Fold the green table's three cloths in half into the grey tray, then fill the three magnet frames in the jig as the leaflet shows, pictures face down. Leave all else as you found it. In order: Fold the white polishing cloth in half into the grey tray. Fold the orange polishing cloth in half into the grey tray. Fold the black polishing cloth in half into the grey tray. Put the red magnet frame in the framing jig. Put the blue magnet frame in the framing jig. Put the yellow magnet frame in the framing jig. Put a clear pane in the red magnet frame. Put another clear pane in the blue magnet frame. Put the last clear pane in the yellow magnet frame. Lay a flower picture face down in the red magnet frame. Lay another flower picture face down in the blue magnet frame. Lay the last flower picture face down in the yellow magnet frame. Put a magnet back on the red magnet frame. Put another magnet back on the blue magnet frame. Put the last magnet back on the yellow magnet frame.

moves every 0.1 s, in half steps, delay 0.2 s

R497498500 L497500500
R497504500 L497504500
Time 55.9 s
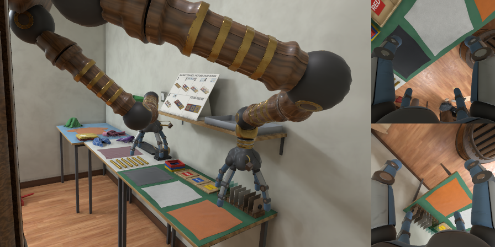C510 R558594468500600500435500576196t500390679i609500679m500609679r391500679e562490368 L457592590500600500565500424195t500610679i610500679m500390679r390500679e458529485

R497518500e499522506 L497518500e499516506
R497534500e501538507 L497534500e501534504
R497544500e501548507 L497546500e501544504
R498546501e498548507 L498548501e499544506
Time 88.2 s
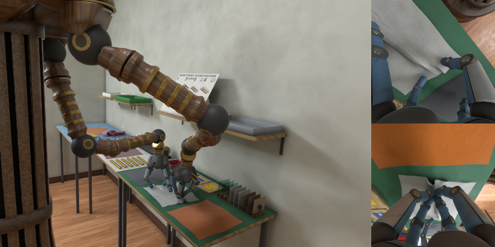C510 R503641559489598517403486519000t500492679i515503677m502508680r490502678e525524455 L470644594503600496417500445060t500540679i644500659m500460679r357500660e391572525

hold
L497502500
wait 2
Lt500505500m500495501
Lt500512500m500487501
L497502500t500519499m500480500
Lt500518499m500479500
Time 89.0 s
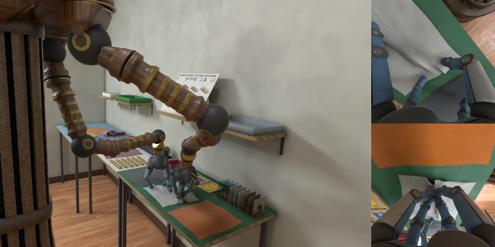C510 R503641559489598517403486519000t500492679i515503677m502508680r490502678e525524455 L470644594503600496417500445062t500542679i644500659m500460678r357500660e391572525

Lt500513500m500482500
Lt500508500m500490500r497500497
L498502501t500495500i501500499m500507500r498500498
Lt500483498i497500502m500524496r501500501
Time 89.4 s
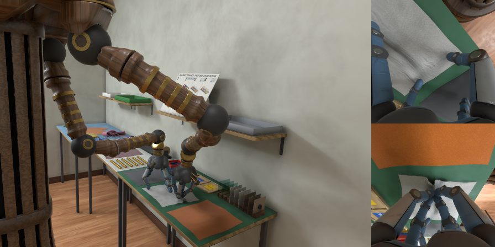C510 R503641559489598517403486519000t500492679i515503677m502507680r490501678e525524455 L470645594503600496417500445099t500561678i644500659m500442678r357500660e391572525

Lt500474494i494500505m500536490r504500503
Lt500477494i492500507m500532489r507500505
Lt500506503i503500497m500487505r499500499
Lt500517506m500473509r492500493
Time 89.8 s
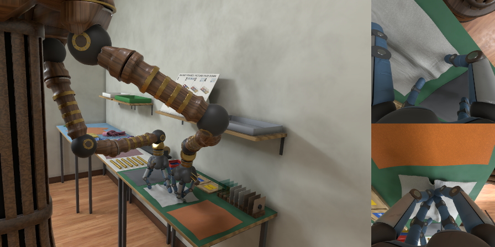C510 R503641559489598517403485519000t500492679i515503677m502507680r490501678e525524455 L470645594503600496417500445054t500542674i637500665m500467672r361500664e391572526

L497500500i508500493
L496502498t500511502i507500494m500487502r494500495
Lt500508502m500490502
Lt500508502m500491502
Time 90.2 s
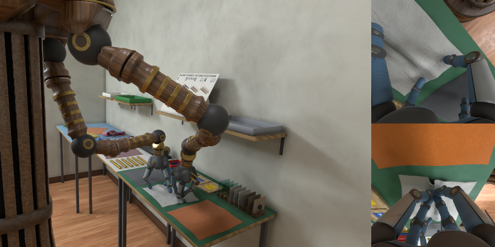C510 R503641559489598517403486519000t500492679i515503677m502507680r490501678e525524455 L470645594503600496417500445077t500549678i641500661m500452678r357500660e391572526

Lt500508502m499491502
Lt500508502m499491502
L497502500t500509502m499491502
Lm499491502
Lt500508501m499491501
hold
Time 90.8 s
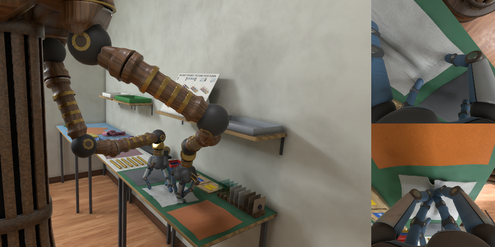C510 R503641559489598517403485519000t500492679i515503677m502507680r490501678e525524455 L470645594503600496417500445087t500554679i646500658m501447678r354500657e391572526

hold
L496502501m499491502
Lm498491502
L497498500
L497494500500502500500m498493502
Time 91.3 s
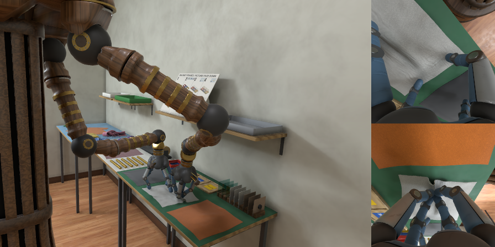C510 R503641559489598517403485519000t500492679i515503677m502507680r490501678e525524455 L470645594503600496417501445091t500555679i646500658m501444678r354500657e391572526

L500490503498504501500t500502501
L504484505498504501500t500496500m500501500
L509480505t500494499m501506499
L513484507500502500500t500495499m501507499
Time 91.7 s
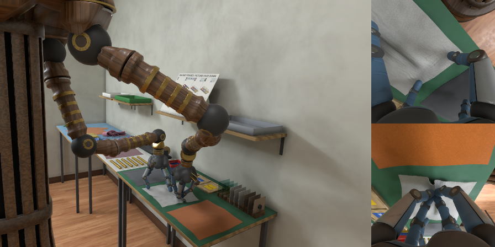C510 R503641559489598517403486519000t500492679i515503677m502507680r490501678e525524455 L470643594503600495416500446104t500561680i646500658m499438680r354500657e392572526

L513488507m501505499
L506494505500502500500
hold
hold
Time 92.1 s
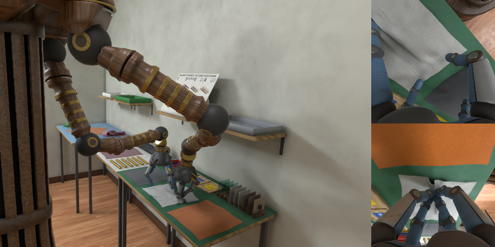C510 R503641559489598517403485519000t500492679i515503677m502507680r490501678e525524455 L474640595503600495415499448092t500555679i646500658m500444679r354500657e397570527

Lm500501500
Lt500495500m500505500
L500498500t500490500m500511500
L504498502t500488500m500513500
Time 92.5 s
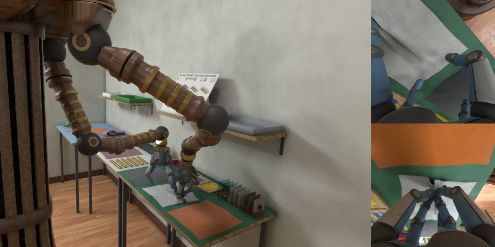C510 R503641559489598517403486519000t500492679i515503677m502507680r490501678e525524455 L474640596502600495415499448091t500555679i646500658m500444679r354500657e397570527

L505498504502500499500t500488500m500513500
L506498505t500497499m500504499
L506500505t500490497i496500503m500514495r503500502
L508502504t500496500i501500500m500504500r501500500
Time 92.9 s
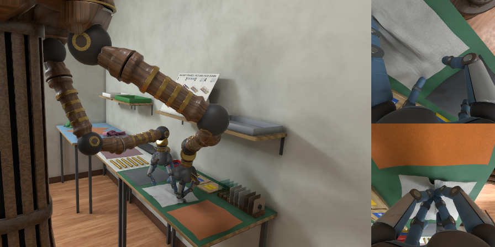C510 R503641559489598517403485519000t500492679i515503677m502507680r490501678e525524455 L475640596503600496415500448062t500541679i646500658m500459679r354500657e398569527

L507504502t500495499i499500501m500508498r501500500
L504506502t500503501i503500498m500496502r498500498
L501508502t500498499i501500500m500503499r499500499
L500508500t500491497i494500505m500512495r502500503
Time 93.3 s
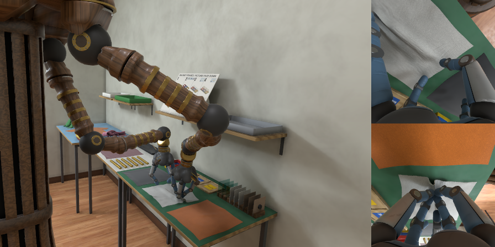C510 R503641559489598517403486519000t500492679i515503677m502507680r490501678e525524455 L477641597503600495415500448050t500536678i645500658m500466677r356500659e400568528

L498506501t500502501i499500500m500498501r499500500
L498504501t500498500i500500499m500504499r502500502
Lt500505503i505500496m500492504r499500499
L497498500
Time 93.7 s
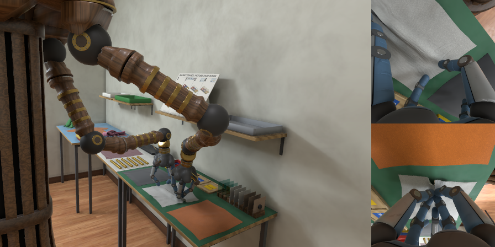C510 R503641559489598517403486519000t500492679i515503677m502507680r490501678e525524455 L478643597503600496415500448044t500534677i639500663m500469676r355500658e400568528

hold
Lt500501500i504500496
L497500500
L497502500i503500497
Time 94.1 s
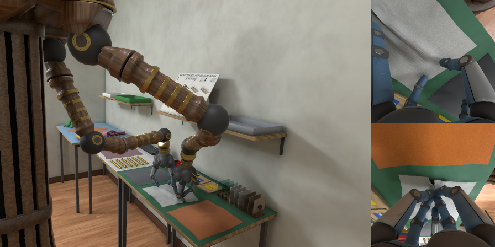C510 R503641559489598517403485519000t500492679i515503677m502507680r490501678e525524455 L478643597503600496415500448052t500536679i643500660m500465679r355500658e400568528

L497504500i505500496
L497506500
L497506500i503500497
L497504500
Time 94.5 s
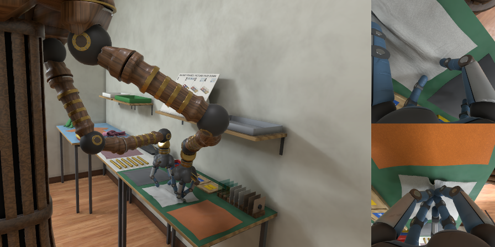C510 R503641559489598517403485519000t500492679i515503677m502507680r490501678e525524455 L478644597503600496415500448052t500536679i645500659m500464679r355500658e400569528

L499504498
L497506500
L497506500
Lm501499500
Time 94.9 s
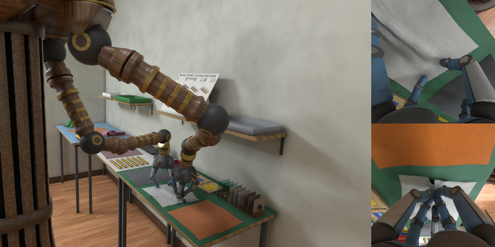C510 R503641558489598517403486519000t500492679i515503677m502507680r490501678e525524455 L478644597503600496415500448052t500537679i646500657m500464679r355500658e400569528

hold
hold
Lm501498501
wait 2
Lt500496501m500503501
Lt500491500m500509500
Lt500499500m500511500
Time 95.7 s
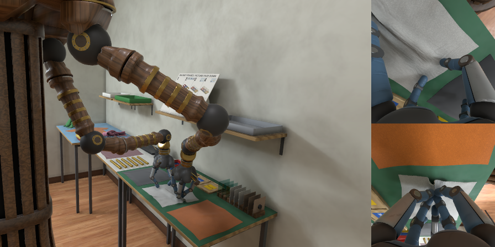C510 R503641558489598517403486519000t500492679i515503677m502507680r490501678e525524455 L478645597503600496415500448052t500536679i646500657m500464679r355500658e400568528

Lt500491496i498500502m500511495r501500501
L497506500t500482492i493500506m500524488r506500505
Lt500475488m500533481r508500506
L497502500i492500506m500525485r508500506
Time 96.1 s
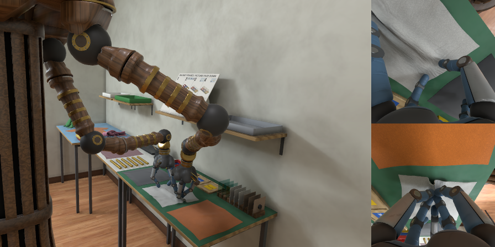C510 R503641559489598517403485519000t500492679i515503677m502507680r490501678e525524455 L478645597503600496415500448030t500527676i644500659m500477675r356500659e400569528

L497502500t500490495i492500506m500514492r508500506
L497502500i492500506m500505499r508500505
L499502498t500496499i492500505m500504500r508500505
L499504498t500496499i492500505m500503500r508500505
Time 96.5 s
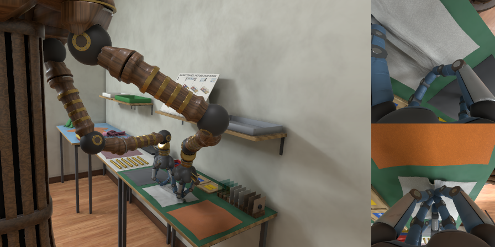C510 R503641559489598517403486519000t500492679i515503677m502507680r490501678e525524455 L478646597503600496415500448000t500511670i634500667m500497665r367500667e400569529

L497506500t500497502i492500505m500501503r508500505
L497506500t500499503i492500505m500497505
L497506500499500498500t500499503i491500505m500496506
Lt500500503m500496505r508500505
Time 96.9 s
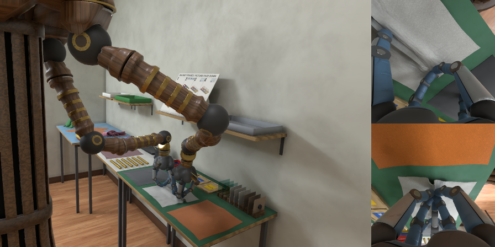C510 R503641558489598517403486519000t500492679i515503677m502507680r490501678e525524455 L478646597502600497415500448000t500511672i626500672m500496669r369500668e400569529

Lt500501504i497500501m500496505r508500505
L500508500i503500498m500496504r506500503
L499508498t500503503i508500495m500496504r501500500
L497508500t500504503i512500494r496500497
